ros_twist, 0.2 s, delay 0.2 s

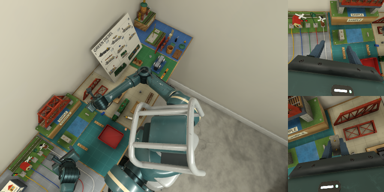R 519 17 86, 55 3 -83, 6 -100 0, 23. L 388 309 149, 64 -8 -76, -14 -99 -1, 70. Base. Camera 93 166 1057, 19 -39 -90, -77 -63 11

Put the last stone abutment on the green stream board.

right_twist: {linear: {x: 0.000, y: 0.085, z: -0.068}, angular: {x: -0.02, y: 0.02, z: 0.13}}
right_gripper: {position: 0.016}
left_twist: {linear: {x: 0.000, y: 0.000, z: 0.000}, angular: {x: 0.00, y: 0.00, z: 0.00}}
left_gripper: {position: 0.070}
cmd_vel: {linear: {x: 0.000, y: 0.000}, angular: {z: 0.00}}
